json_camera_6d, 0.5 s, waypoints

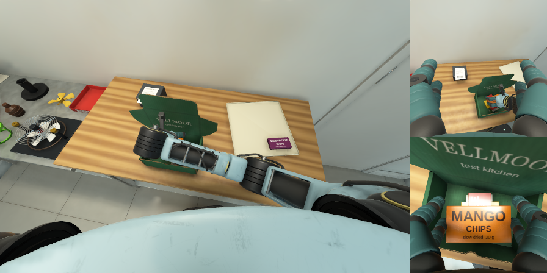R -138 13 590, -2 -1 100, 100 -3 2, 93, tips 19 -55 131, 19 54 131, -19 56 131, -19 -56 131. L -346 -148 181, 40 -53 75, 92 27 -30, 112, tips 19 66 131, 19 -66 131, -19 -66 131, -19 66 131. Base. Head -5 60. Camera 647, 0 -49 -87
{"right": {"position": [-0.138, 0.013, 0.590], "rotation": [-0.028, -1.000, -0.008, 0.999, -0.028, 0.016], "gripper": 0.093, "thumb": [0.019, -0.055, 0.131], "index": [0.019, 0.054, 0.131], "middle": [-0.019, 0.056, 0.131], "ring": [-0.019, -0.056, 0.131]}, "left": {"position": [-0.346, -0.148, 0.181], "rotation": [0.041, -0.806, -0.591, 0.916, 0.267, -0.301], "gripper": 0.112, "thumb": [0.019, 0.066, 0.131], "index": [0.019, -0.066, 0.131], "middle": [-0.019, -0.066, 0.131], "ring": [-0.019, 0.066, 0.131]}, "base": [0.000, 0.000, 0.000], "head": [-0.091, 1.053]}

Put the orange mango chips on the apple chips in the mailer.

{"right": {"position": [-0.138, 0.018, 0.609], "rotation": [-0.028, -1.000, -0.008, 0.999, -0.028, 0.019], "gripper": 0.093, "thumb": [0.019, -0.055, 0.131], "index": [0.019, 0.054, 0.131], "middle": [-0.019, 0.043, 0.133], "ring": [-0.019, -0.043, 0.132]}, "left": {"position": [-0.347, -0.148, 0.181], "rotation": [0.041, -0.806, -0.590, 0.916, 0.267, -0.301], "gripper": 0.112, "thumb": [0.019, 0.066, 0.131], "index": [0.019, -0.066, 0.131], "middle": [-0.019, -0.066, 0.131], "ring": [-0.019, 0.066, 0.131]}, "base": [0.000, 0.000, 0.000], "head": [-0.091, 1.053]}
